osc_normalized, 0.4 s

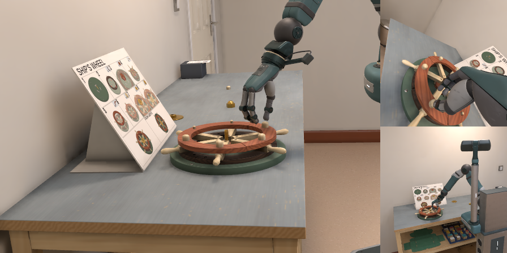R 454 358 90, 0 0 -100, 76 65 0, 23, tips 15 28 124, 24 65 125, 6 66 126. Base. Camera 341 1669 417, 22 -94 -25, -98 -21 -7

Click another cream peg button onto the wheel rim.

[0.010, 0.011, -0.068, 0.000, 0.000, 0.000, 0.52, 0.000, 0.000, 0.000, 0.000, 0.000, 0.000, 0.000, 0.000, 0.000, 0.000, 0.000, 0.000]
